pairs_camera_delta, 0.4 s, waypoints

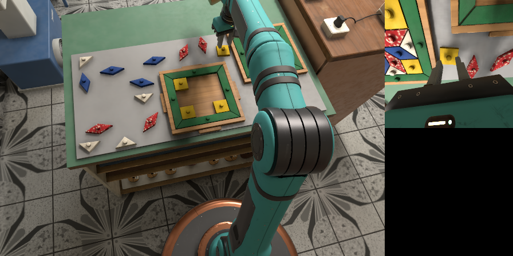R 124 -327 987, -5 41 91, -92 34 -20, 31. Base. Camera 815, 5 -41 -91

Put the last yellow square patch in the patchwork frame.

position x=-1 y=+11 z=+21 | base forward=+0 left=+0 turn_left=+0.0
